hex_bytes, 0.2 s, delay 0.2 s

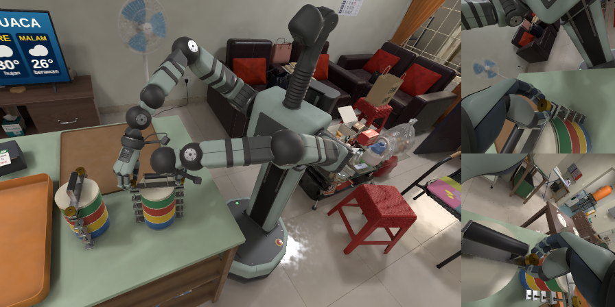R -218 596 471, 1 100 0, -27 1 -96, 21, tips 11 22 105, 20 56 105, 5 55 106, -9 36 47. L -75 596 502, 0 100 0, -11 0 -99, 21, tips 12 -23 104, 20 -57 106, 5 -56 105, -9 -35 48. Base. Camera 810, 10 67 73, 99 -15 0

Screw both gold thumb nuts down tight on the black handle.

7F97FC7FC80F7FC333A8C8007D57F47FC82A8027FF83C8028008008008077F57FD8177FA316ADD7FE8198018037D28058007E7801800800800800800800
